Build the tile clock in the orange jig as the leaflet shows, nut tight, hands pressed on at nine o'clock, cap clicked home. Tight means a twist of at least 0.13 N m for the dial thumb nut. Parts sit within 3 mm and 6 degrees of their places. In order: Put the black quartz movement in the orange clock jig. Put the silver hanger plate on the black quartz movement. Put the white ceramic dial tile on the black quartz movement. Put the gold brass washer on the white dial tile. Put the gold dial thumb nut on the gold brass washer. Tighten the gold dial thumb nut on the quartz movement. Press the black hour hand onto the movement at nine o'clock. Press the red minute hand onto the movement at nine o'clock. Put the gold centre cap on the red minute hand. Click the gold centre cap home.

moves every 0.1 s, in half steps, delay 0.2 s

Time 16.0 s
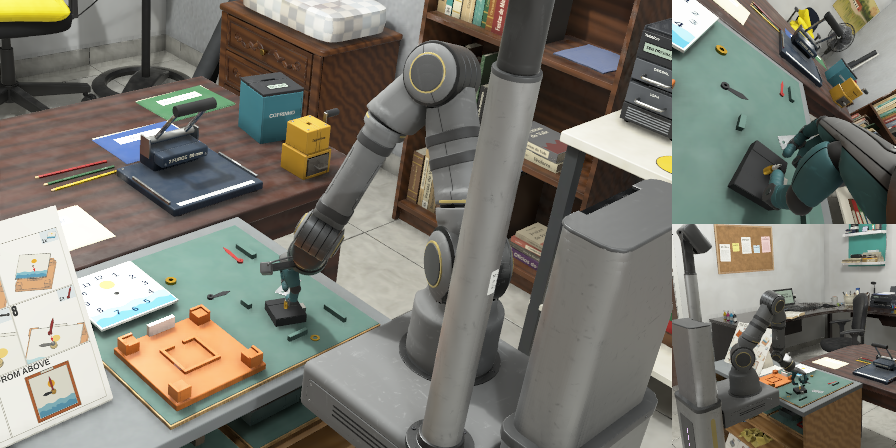C529 R504732594500600500477500597010t514523590i515556591m505537563e549616569

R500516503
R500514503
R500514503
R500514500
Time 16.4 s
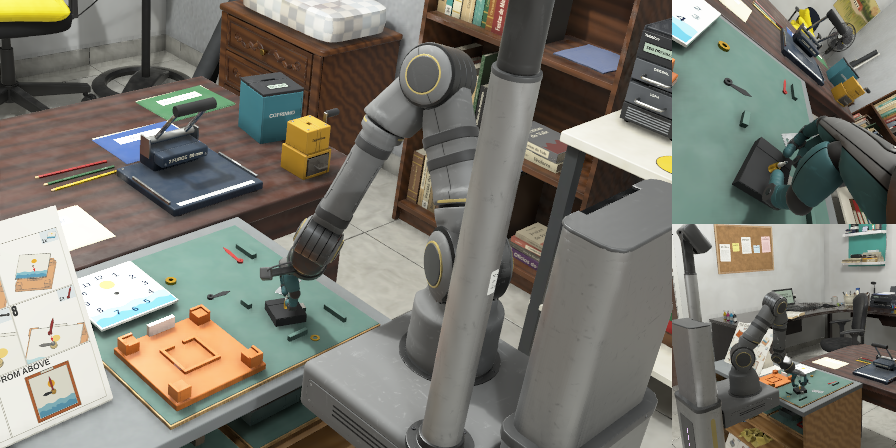C529 R504734594500600500477500597010t514523590i515556591m505537563e548618571

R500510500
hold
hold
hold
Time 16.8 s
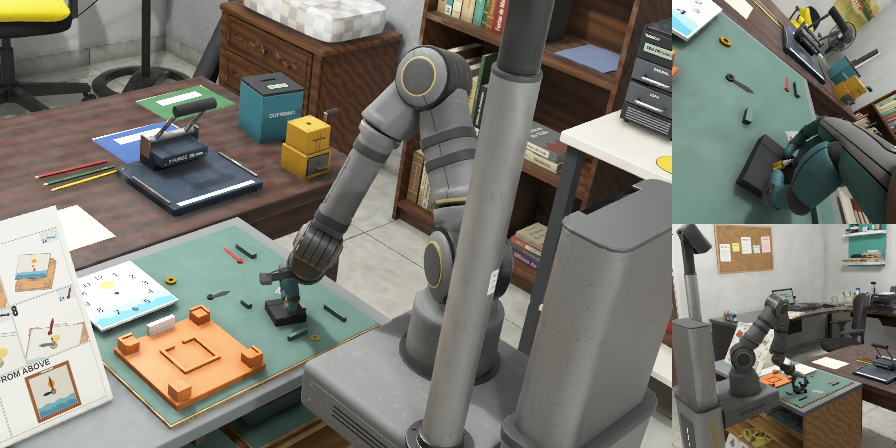C529 R504736594500600500477500597010t514523590i515556591m505537563e548619573

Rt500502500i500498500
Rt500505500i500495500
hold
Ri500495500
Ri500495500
